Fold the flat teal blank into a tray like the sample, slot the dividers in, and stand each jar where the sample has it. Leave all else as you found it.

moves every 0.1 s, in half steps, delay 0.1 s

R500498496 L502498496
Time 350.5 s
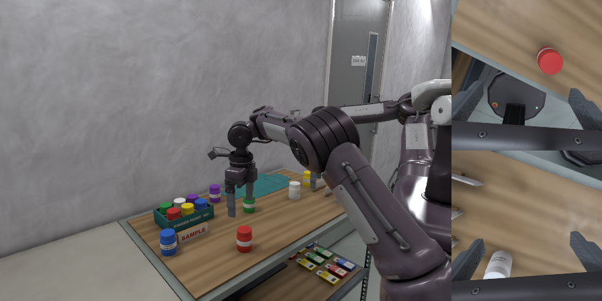C515 R591607513500600500453500412110e651526467 L509592432500600500547500588110e541525360

R500494496 L500496496
R502486498e496488504 L500488496e501492506
R502476498e496476504 L502476496e500480504
R500466496e496466504 L502466496e499468506
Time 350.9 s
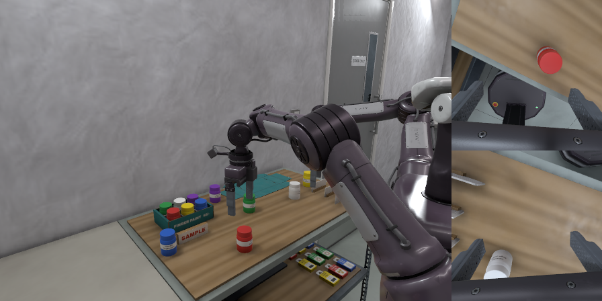C515 R591604513500600500453500412110e651524466 L509589433500600500547500588110e541522360

R500456496e494460503 L500458496e503464506
R500446498e494456499 L500448496e507460509
R502446496e492454499 L502446496e509460509
R502452496e494456501 L502454496e505462509
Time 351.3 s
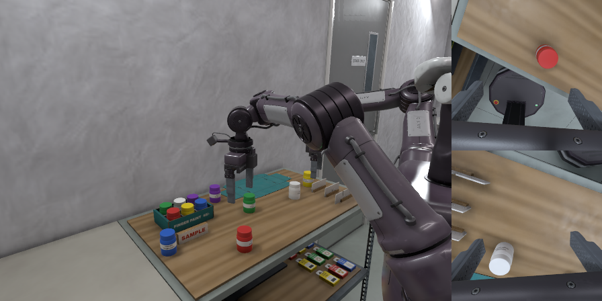C515 R591594513500600500453500412110e651517466 L509580432500600500547500588110e542515360

R500458496e494460503 L500458496e501464506
R500458498e494460503 L500460496e501464506
R500460498e496462504 L500462496e499464506
R502458496e496460504 L502460496e501464506
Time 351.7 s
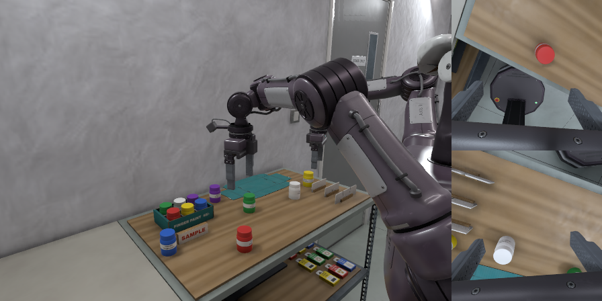C515 R591584513500600500453500412110e650505466 L509569432500600500547500588110e542504360

R502458496e496460504 L502458496e503464506
R502460496e496460504 L502460496e501464506
R500456496e494460503 L500458496e501464508
R500456496e494458503 L500458496e501462508
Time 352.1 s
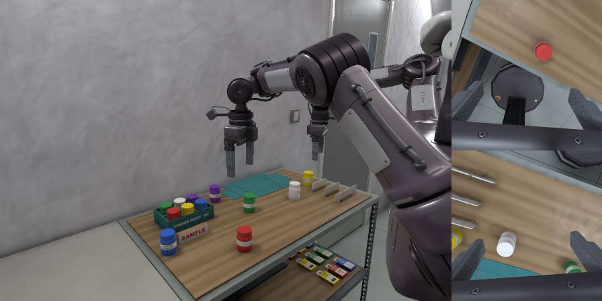C515 R591576513500600500453500412110e651498466 L509561432500600500547500588110e542497360

R500456496e494458503 L500456496e501462506
R500456496e494460503 L502458496e501462506
R500458496e496460504 L502460496e501464506
R502460496e496460504 L502460496e501464506
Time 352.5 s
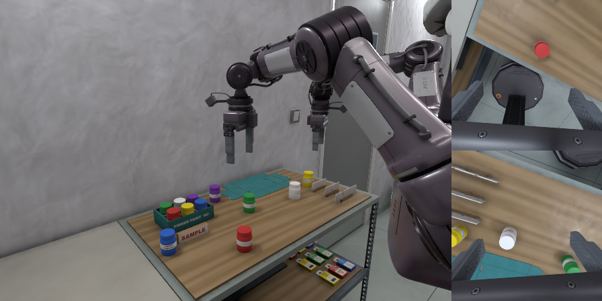C515 R591566513500600500453500412110e651487466 L509551433500600500547500588110e542486360

R502460498e495460505 L500460496e499464506
R500464498e495462507 L501466494e496464504
R500476496e495472507 L503478494e494474503
R500488496e495486505 L502488496e497490506
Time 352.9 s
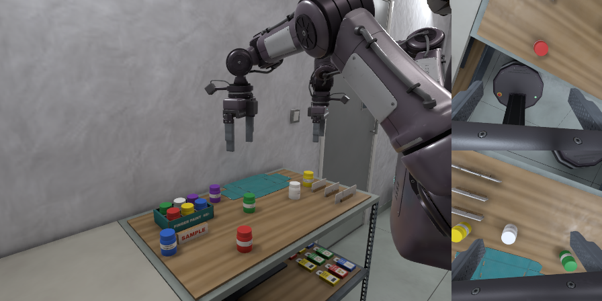C515 R591559513500600500453499412110e651480466 L509544432500600500547500588110e542479360

L500496496
hold
R502496496
hold
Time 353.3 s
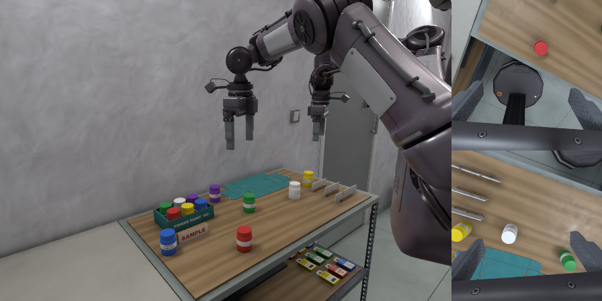C515 R591559513500600500453500412110e651478467 L509544433500600500547500588110e541477360

hold
hold
R504498498500500502500
R508500503500502504500
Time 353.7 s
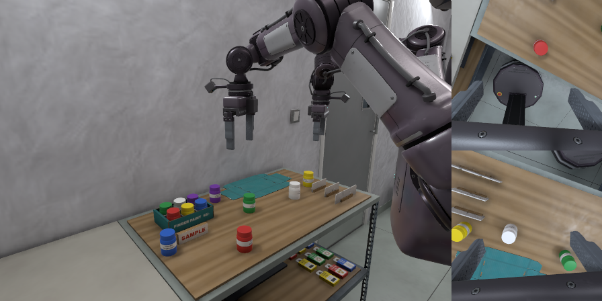C515 R591559513499600499453499412110e651479467 L509544432500600500547500588110e541477360

R513502508500504504500
R517504508497504506500
R521506510497504510500
R523510513497504512500
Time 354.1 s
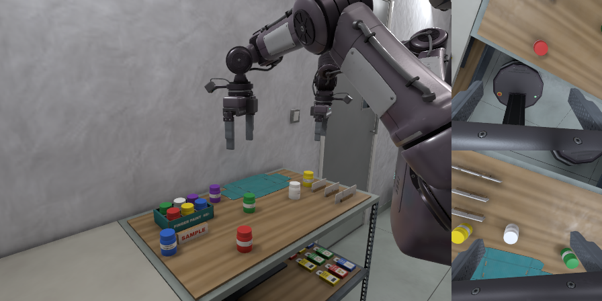C515 R594560516494600498450495413110e656481467 L509544433500600500547500588110e541477360

R525516513495504511500e529532513
R527522513495506511500e530538516
R527528511492506513500e532542516
R523534509492504515500e532546516
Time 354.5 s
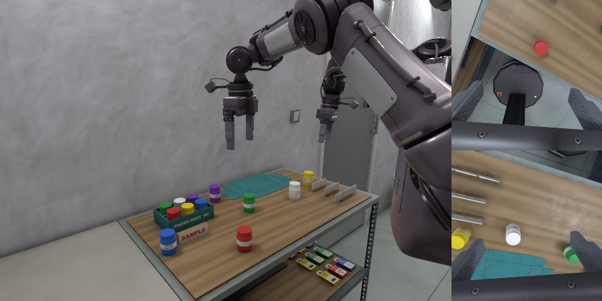C515 R600565519485599493448486416110e664489470 L509544433500600500547500588110e541477360

R517540508492502515500e528552517
R512546503490500517500e524558521
R504554498488498517500e522564523
R495560495490496517500e515568526
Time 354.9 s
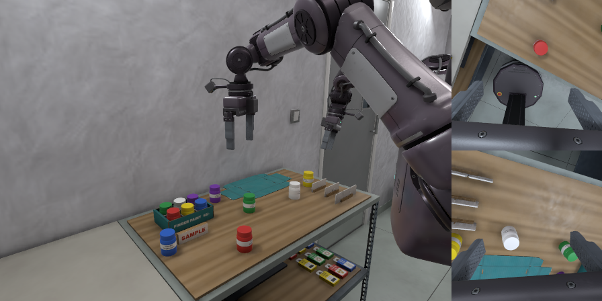C515 R602576521472595485450473418110e670502473 L509544432500600500547500588110e541477360

R483564488490492517500e507572527
R472564483490490515500e499576530
R460564477490486515500e486574533
R447562474490482515500e474570535
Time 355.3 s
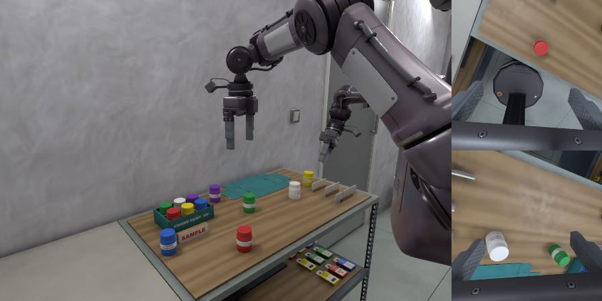C515 R596590518462589475461460417110e671517479 L509544433500600500547500588110e541477360

R437558469492480513500e464568536
R429552466497476512500e458562535
R424544463499474510500e448550534
R420536461501472508500e438544533
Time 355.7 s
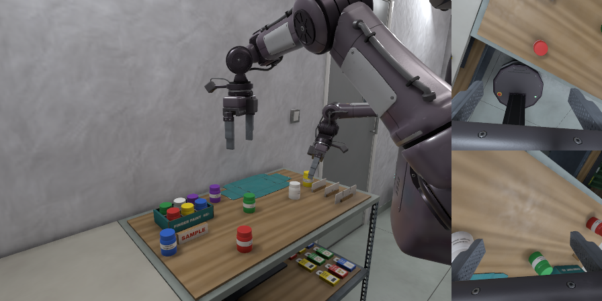C515 R580602512460584464480454413110e663530486 L509544433500600500547500588110e541477360

R418528462505468507500e432536532
R420520464507466507500e426524530
R421510471511466505500e422506529
R422504475516468502500e419494525
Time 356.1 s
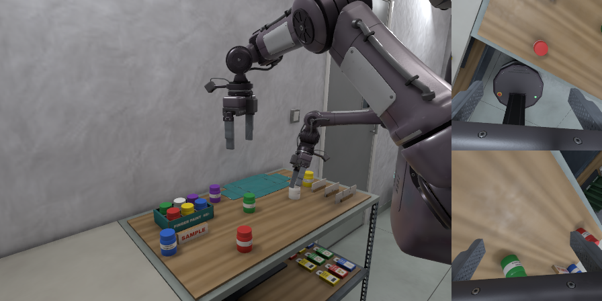C515 R562608504466585459505458409110e648535492 L509544433500600500547500588110e541477360

R426498479516470498500e411484520
R430498482517474492500e402472511
R433498488516484488500e399464504
R440500493514494484500e402462499
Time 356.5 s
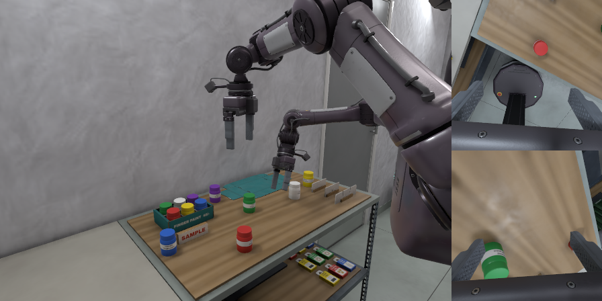C515 R546608501478591464521469407110e628529494 L509544433500600500547500588110e541477360

R450500498512502481500e404464491
R457498503512508481500e411468486
R461498506512514483500e416470480
R465496508514516484500e424470477
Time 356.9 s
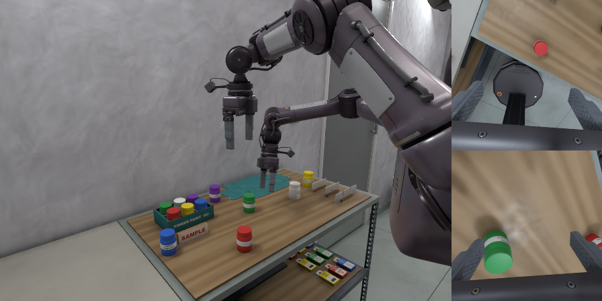C515 R536608502490596474512475404110e610521492 L509544433500600500547500588110e541477360

R466488512514516485500e429472474
R468484514515514490500e435476472
R470482515515514492500e441478471
R472478515515512492500e447478470
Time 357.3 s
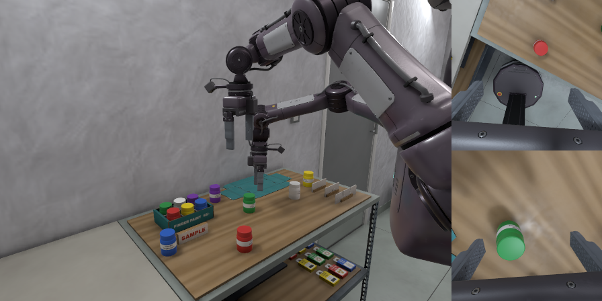C515 R528606506497599485499485401110e598515486 L509544433500600500547500588110e541477360

R476474515515510494500e453480470
R480476514515510496500e459484473
R482478512512510497500e467488476
R485480508510508499500e472492481
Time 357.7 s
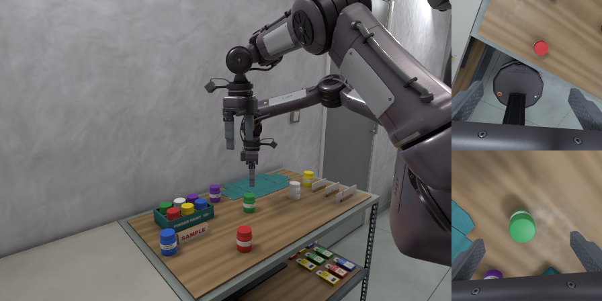C515 R523601510500600495491495401110e590510481 L509544432500600500547500588110e541477360

R489482507508504499500e474496483
R494486503506502499500
R498492500
hold
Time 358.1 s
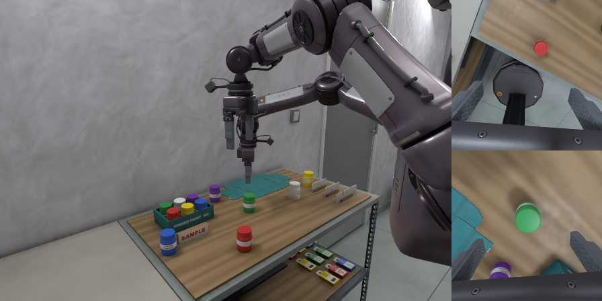C515 R521598511500600500488500401110e588509479 L509544433500600500547500588110e541477360

hold
hold
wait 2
R503498492
hold
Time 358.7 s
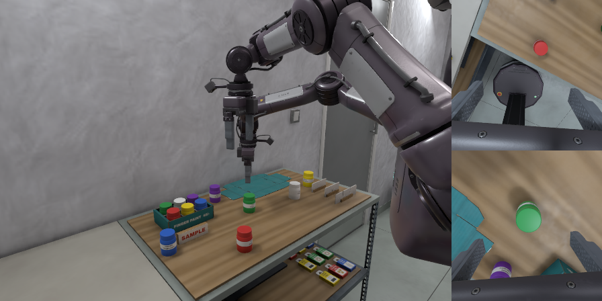C515 R521598511500600500488500401110e588509479 L509544433500600500547500588110e541477360

R503496494
hold
hold
R504522496502502500470 L496514496500514500460
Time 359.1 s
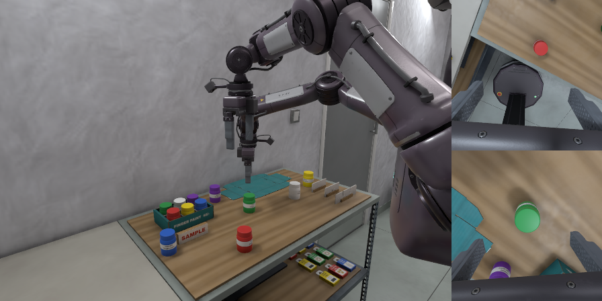C515 R521598511500600500488500401110e588508479 L509544433500600500547500588110e541477360

R504546496e491538507 L488530497500528500460
R502554496e489550509 L478548495500544500460
R500546498e489542505 L472558497502554500500
R502526498e490526501 L472564497502560500460
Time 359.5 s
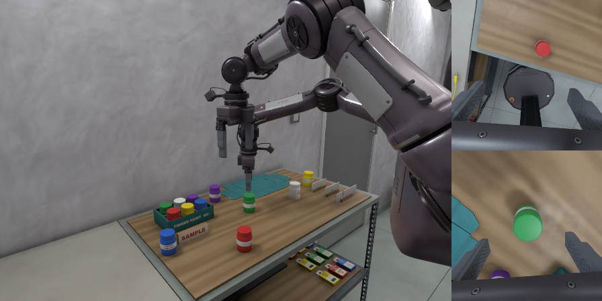C515 R521609511500600500488500401083e588516481 L505553433500600500572500570093e537479359

L472564495500562500460e473530511
L472564495500562500460e476532515
L472564497502562500460e476534515
L472564497502562502460e472540517
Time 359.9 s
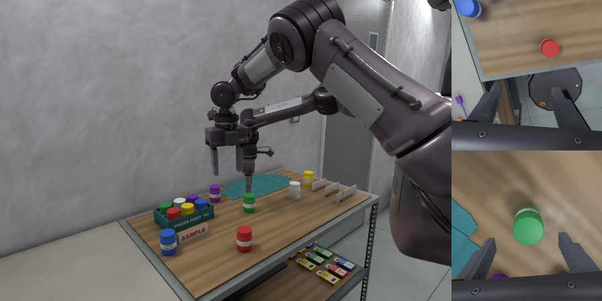C515 R521609511500600500488500401080e588517482 L498568433501600500596499529047e531485360

L472564499500562502460e470548519
R500498496 L472564497500562500467e469552521
L472564497500562500500e472556519
L472564497502562500500e476556519
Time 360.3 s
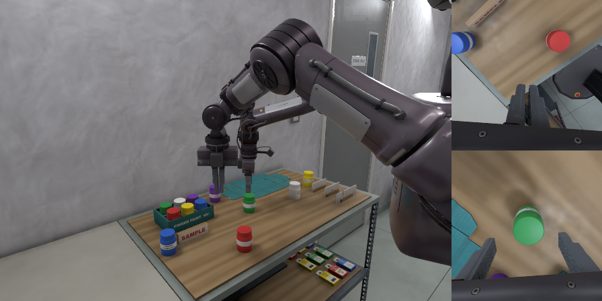C515 R521610511500600500488500401080e588517482 L492583433500600500598500482000e524495362

L472564497500562500500e480560520
L472562497500560502500e482562520
L476560497502556502500e485560522
L480546496500546500500e492550517
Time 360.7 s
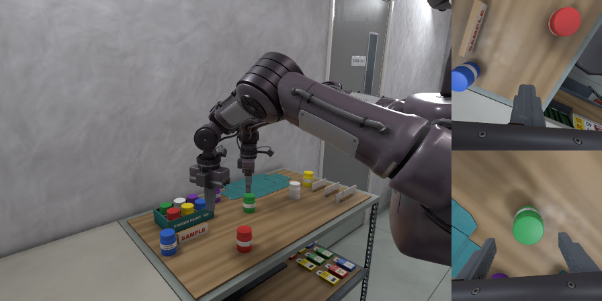C515 R521609511500600500488500401080e588517482 L485597433500600500581500441000e519506365

L487530494500532500500e498536516
L495514495502516502500e501520512
L500504496e503512510
L502498496500500500500e505512511
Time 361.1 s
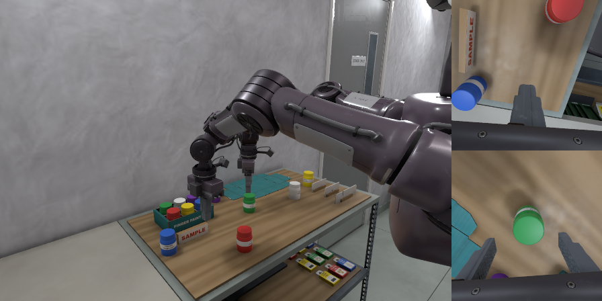C515 R521609511500600500488500401080e588517482 L483601433500600500571500429000e518510366

hold
hold
hold
hold
L503498492
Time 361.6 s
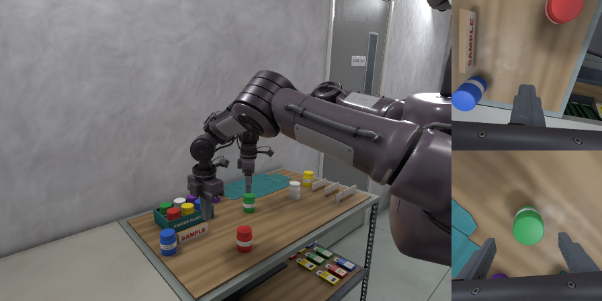C515 R521609511500600500488500401080e588517482 L483601433500600500571500429000e519510366

L503498490
L503498490
hold
hold
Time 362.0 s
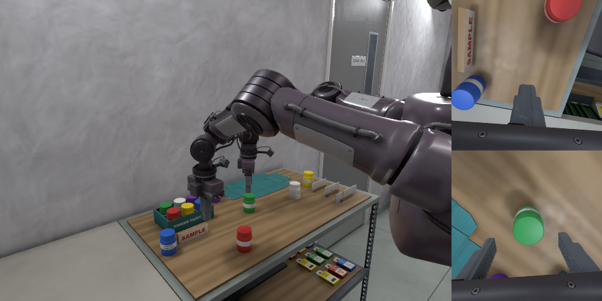C515 R521609511500600500488500401080e588517482 L483601432500600500571500429000e518510365

R502502496
R503522492
R503542490e488540501
R505548495
